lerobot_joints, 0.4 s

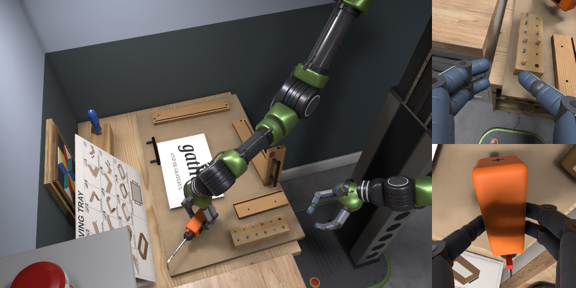R joints -28 29 59 -34 -75 -91, 628 24 933, 7 17 -98, -62 78 9, 35, tips 0 -25 145, 12 27 146, -12 27 146. L joints -24 -52 123 63 -18 45, 301 150 984, 81 6 -59, 8 -100 1, 32, tips 0 25 145, 12 -24 146, -12 -24 147. Torso joints 784. Base. Camera 709 565 1951, -17 -62 -77, -96 29 -3
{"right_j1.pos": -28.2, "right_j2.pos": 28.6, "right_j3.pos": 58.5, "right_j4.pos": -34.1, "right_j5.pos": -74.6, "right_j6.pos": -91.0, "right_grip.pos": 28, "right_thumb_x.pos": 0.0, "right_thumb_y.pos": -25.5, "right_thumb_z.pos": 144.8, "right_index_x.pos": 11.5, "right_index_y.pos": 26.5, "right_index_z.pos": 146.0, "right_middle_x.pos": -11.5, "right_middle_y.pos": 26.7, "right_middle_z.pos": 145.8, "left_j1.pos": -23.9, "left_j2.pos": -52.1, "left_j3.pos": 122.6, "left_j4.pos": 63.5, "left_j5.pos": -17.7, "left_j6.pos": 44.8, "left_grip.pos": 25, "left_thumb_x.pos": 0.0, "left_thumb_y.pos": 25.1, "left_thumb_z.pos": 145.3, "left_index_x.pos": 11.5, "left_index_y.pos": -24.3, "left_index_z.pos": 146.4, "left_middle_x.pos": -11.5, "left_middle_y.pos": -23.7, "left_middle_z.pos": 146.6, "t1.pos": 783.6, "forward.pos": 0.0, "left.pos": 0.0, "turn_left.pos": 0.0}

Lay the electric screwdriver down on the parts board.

{"right_j1.pos": -30.4, "right_j2.pos": 31.9, "right_j3.pos": 47.3, "right_j4.pos": -38.3, "right_j5.pos": -73.6, "right_j6.pos": -76.2, "right_grip.pos": 16, "right_thumb_x.pos": 0.0, "right_thumb_y.pos": 9.5, "right_thumb_z.pos": 128.8, "right_index_x.pos": 11.5, "right_index_y.pos": -5.5, "right_index_z.pos": 132.1, "right_middle_x.pos": -11.5, "right_middle_y.pos": -4.6, "right_middle_z.pos": 132.7, "left_j1.pos": -24.2, "left_j2.pos": -52.1, "left_j3.pos": 122.6, "left_j4.pos": 63.3, "left_j5.pos": -17.5, "left_j6.pos": 45.0, "left_grip.pos": 25, "left_thumb_x.pos": 0.0, "left_thumb_y.pos": 25.7, "left_thumb_z.pos": 145.2, "left_index_x.pos": 11.5, "left_index_y.pos": -24.5, "left_index_z.pos": 146.4, "left_middle_x.pos": -11.5, "left_middle_y.pos": -23.6, "left_middle_z.pos": 146.7, "t1.pos": 783.7, "forward.pos": 0.0, "left.pos": 0.1, "turn_left.pos": 0.0}
